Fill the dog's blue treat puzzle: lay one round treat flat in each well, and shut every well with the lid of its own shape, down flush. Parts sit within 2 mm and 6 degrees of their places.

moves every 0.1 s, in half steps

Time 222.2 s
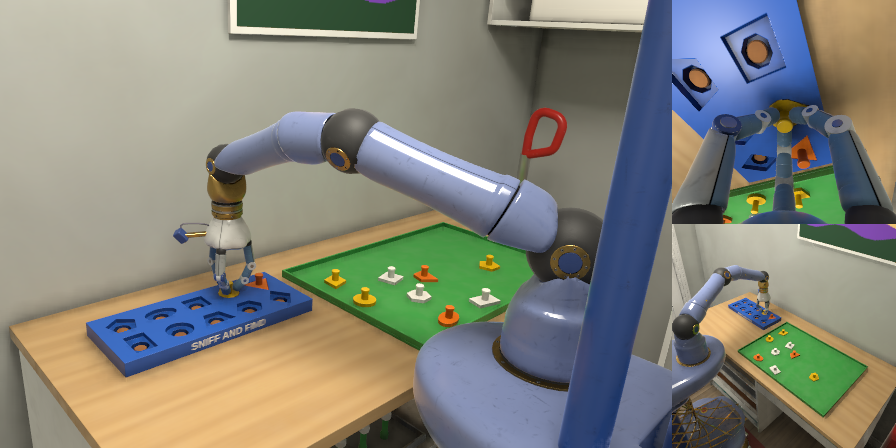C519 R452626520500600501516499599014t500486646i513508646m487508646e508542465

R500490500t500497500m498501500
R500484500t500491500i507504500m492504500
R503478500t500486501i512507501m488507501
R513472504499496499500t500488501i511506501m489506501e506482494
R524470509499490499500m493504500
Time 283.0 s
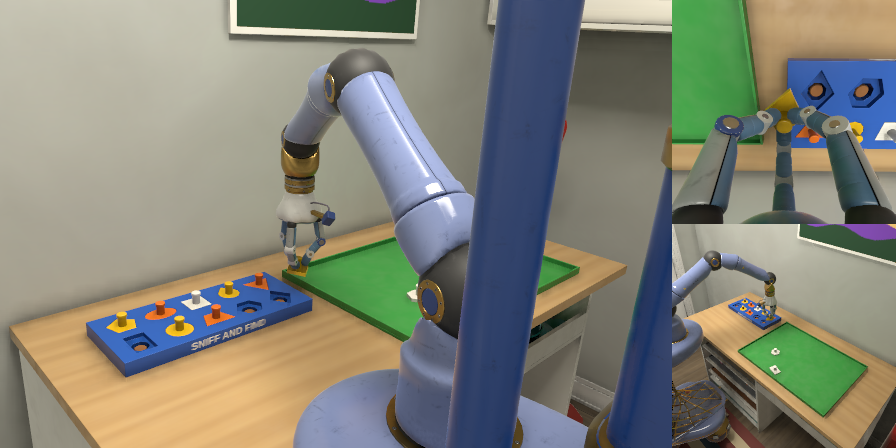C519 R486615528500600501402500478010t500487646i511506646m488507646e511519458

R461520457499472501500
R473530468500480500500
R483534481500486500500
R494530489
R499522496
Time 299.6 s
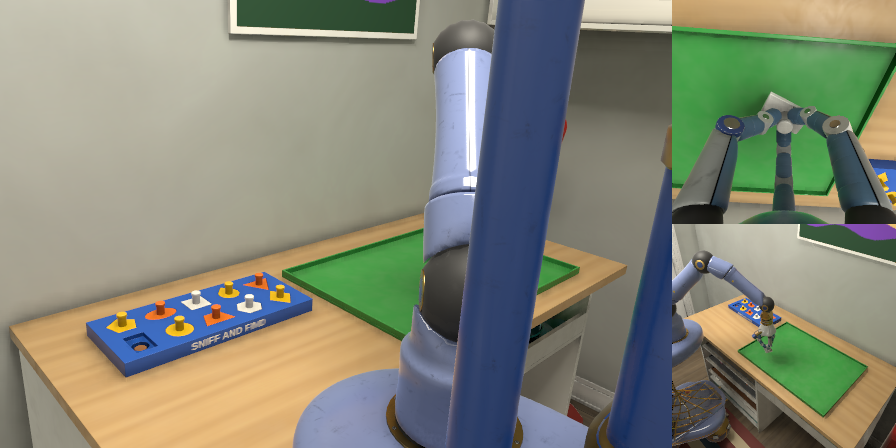C519 R559614521501600501404501473010t500488646i511507646m488507646e547510456

R402502461499524501500
R399502461499524501500
R399502461499524501500e431476467
R402502461499524501500
R399502461499524501500
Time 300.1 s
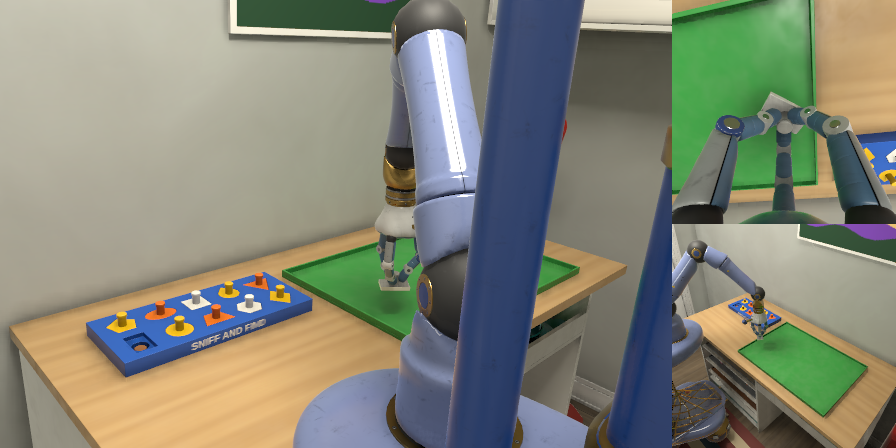C519 R532614511501600501400501496010t500488646i511507646m488507646e532503448

R399502461499524501500
R399502461500524500500
R400502459500524500500
R402502461500524503500
R400502459500524503500
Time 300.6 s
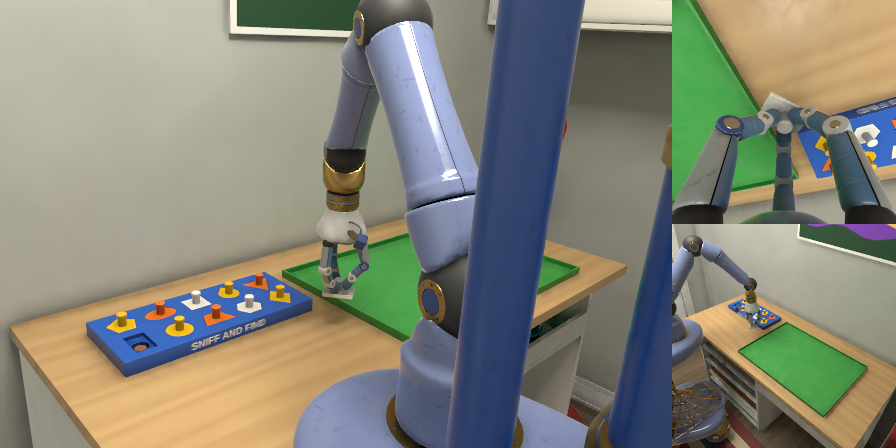C519 R504615500501600501402500518010t500488646i511507646m488507646e520500441

R400502459499524501500
R400502459499524501500
R402502461499524501500
R400502459501524501500
R399502461501524501500
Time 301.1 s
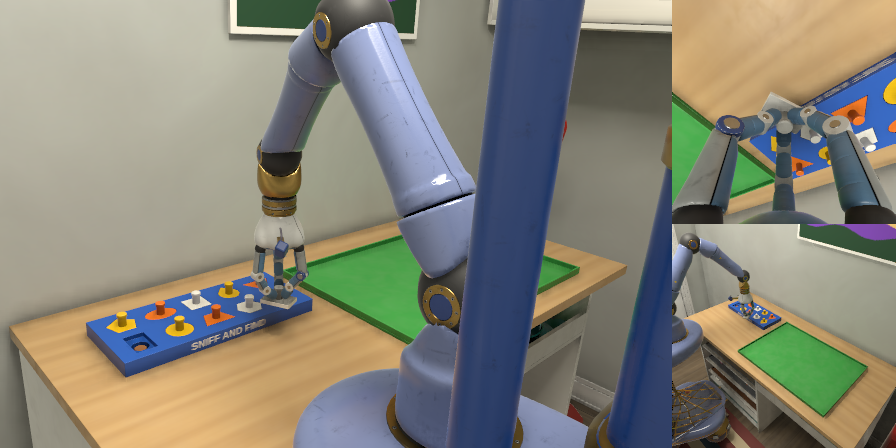C519 R477615489501600501408501540010t500488646i511507646m488507646e508501434

R400502459500524503500
R400502459500524503500
R400502459500524503500
R400502459500524500500
R402502461500522500500
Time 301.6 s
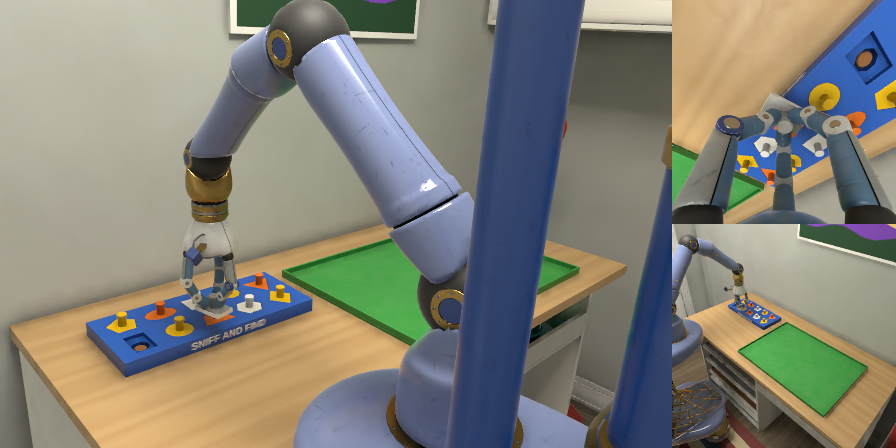C519 R452615480501600500418501558010t500488646i511507646m488507646e495506428

R402504461500524503500e436540472
R403508459500524503500
R412514462500522503500
R429522470501518501500
R450532480501512501500
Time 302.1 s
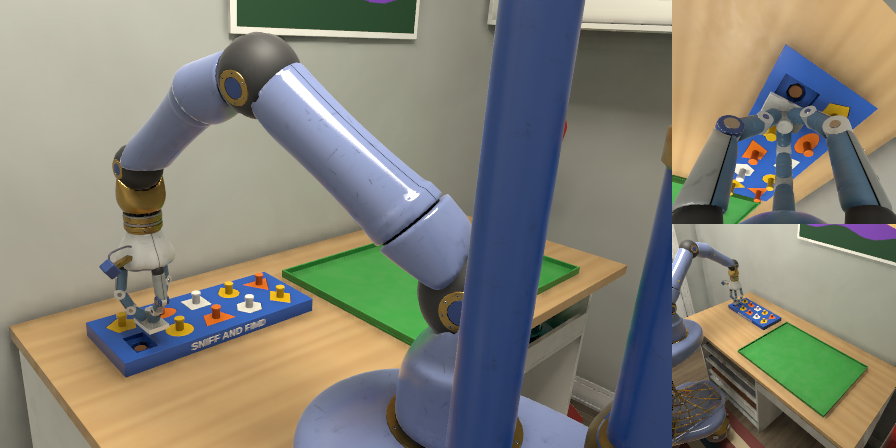C519 R426618470501600500432501574010t500488646i511507646m488507646e481515422

R470536488500508503500
R489530495
R500522497
hold
hold
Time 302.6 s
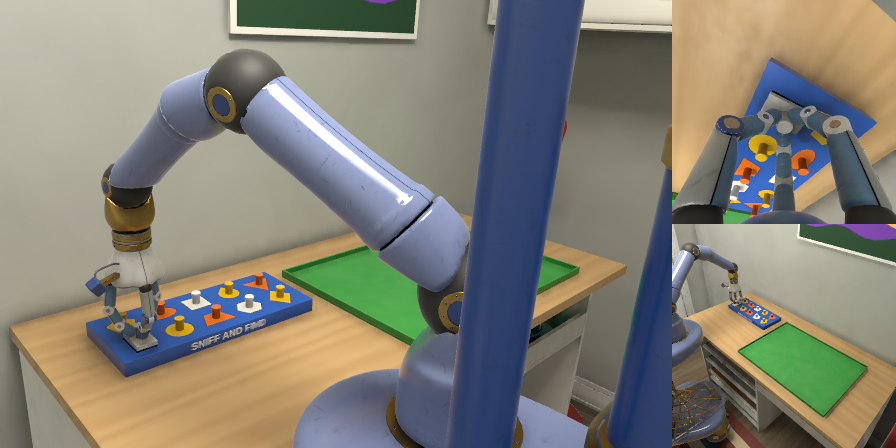C519 R423624468500600500434500575010t500488646i511507646m488507646e478520422

hold
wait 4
R501502501
R500504506500498500500
R501506504
R503508500
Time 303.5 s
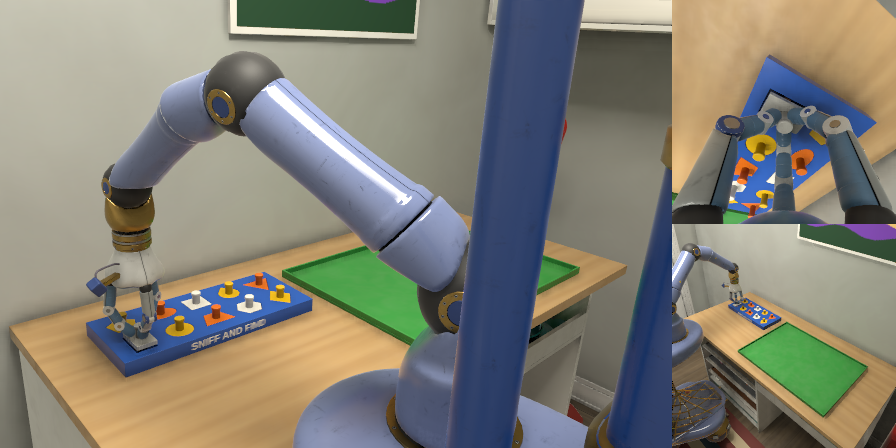C519 R423625469500600500434500575010t500488646i511507646m488507646e478521423

R504510499
R503510500
R503510500
R503508500
R503506500
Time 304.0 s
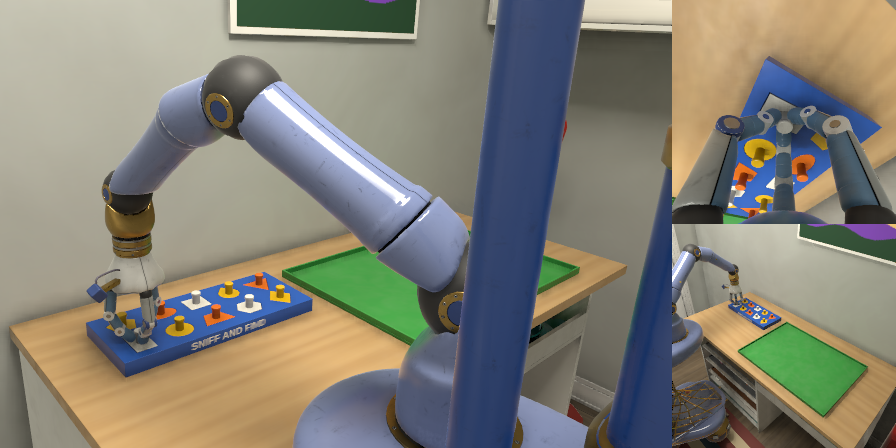C519 R423627469501600500434500575010t500488646i511507646m488507646e477522423

R503504500
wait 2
Rt500504499i495498498m505498498
R503500500500500503500t500500501i500500501m501500500
Rt500499500i501500500m499500500
R503498500t500498499i501501499m499501499
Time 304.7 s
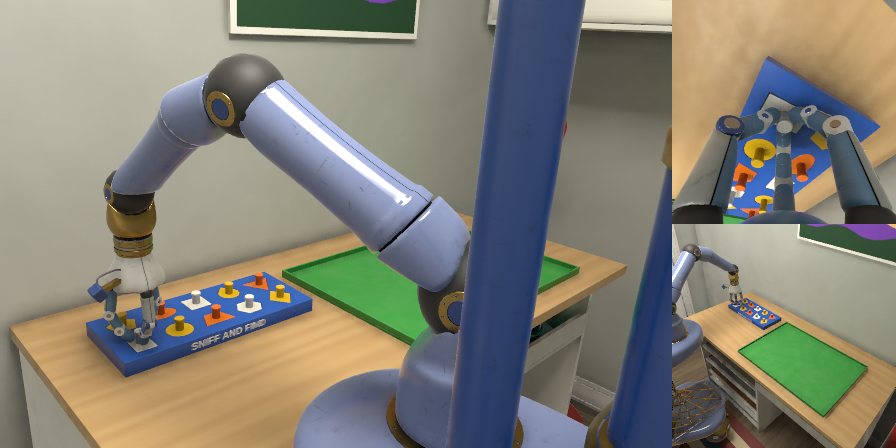C519 R423627469499600500433499575013t500486647i513507647m486507646e477521424

R503496500t500498499i502501499m498501499
R503490500t500497500i502502500m498501500
R504484499t500491500i507504500m493504500
R504476499t500486500i512507500m488507501
R504466501t500487500i511506500
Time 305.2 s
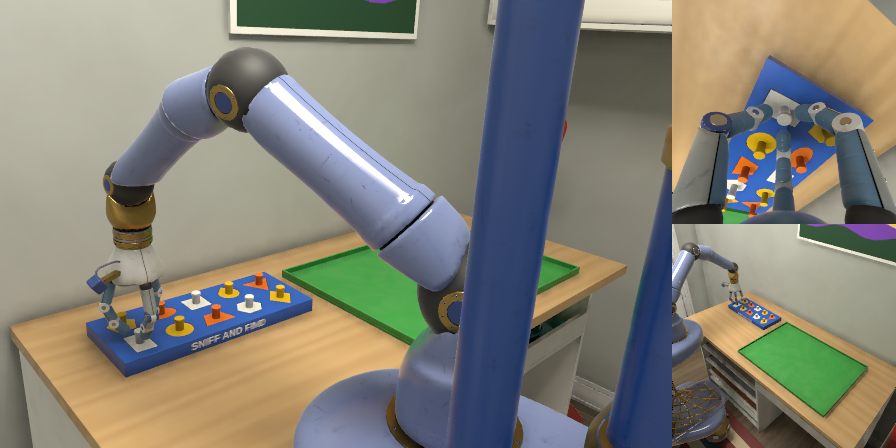C519 R423622469499600500434499575034t500474646i521512646m478512646e478520423

R504456501
R510442504m497502500
R519432507i502501500
R538432515
R556442526
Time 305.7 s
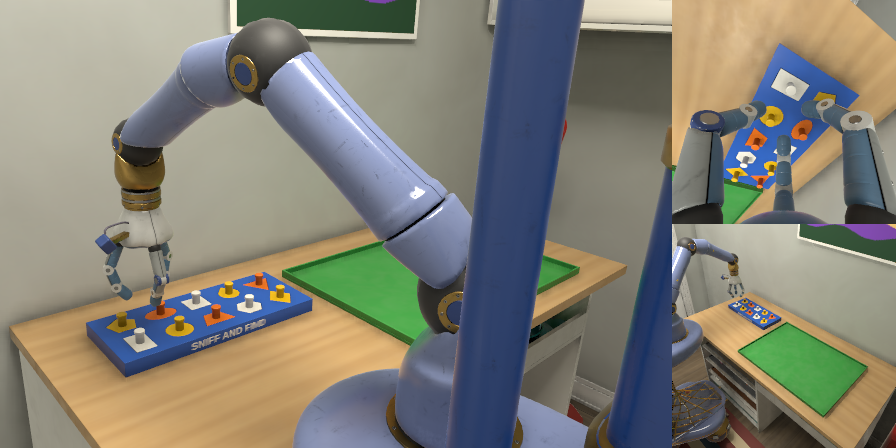C519 R427608471499600500433499575046t500469646i527515646m473515646e485512421

R567464531
R568486530
R558498526
R547502520
R533502515
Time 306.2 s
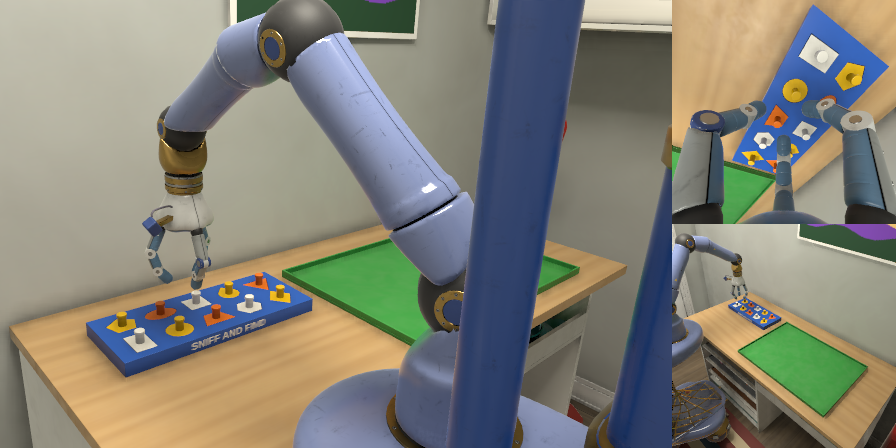C519 R442603478499600500433499575046t500469646i527515646m473515646e493505423

R521500509
hold
R507502501
hold
hold
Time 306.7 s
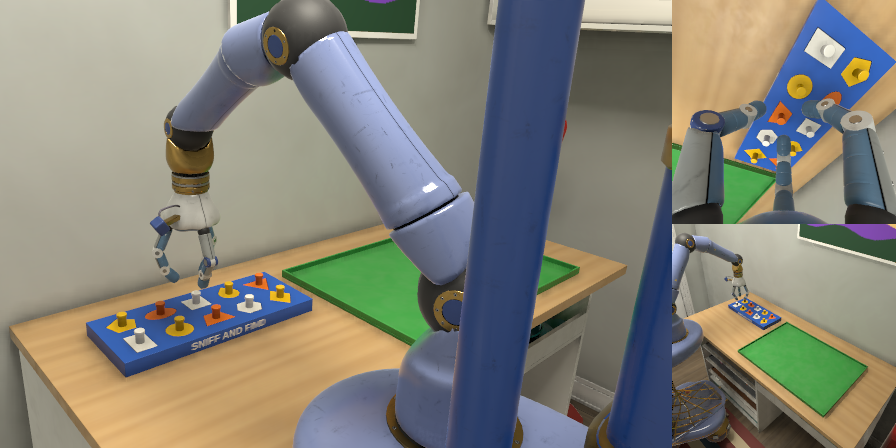C519 R444603479499600500433499575046t500469646i527515646m473515646e494505424

hold
hold
hold
hold
hold
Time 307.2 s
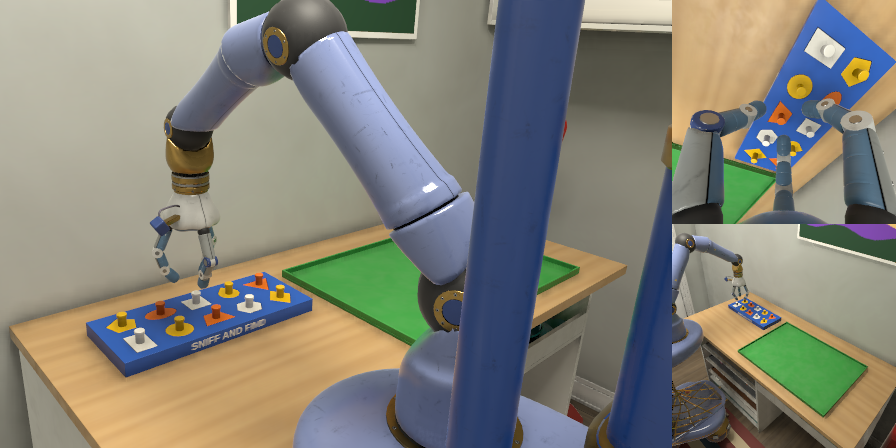C519 R444603479499600500433499575046t500469646i527515646m473515646e494505424

done
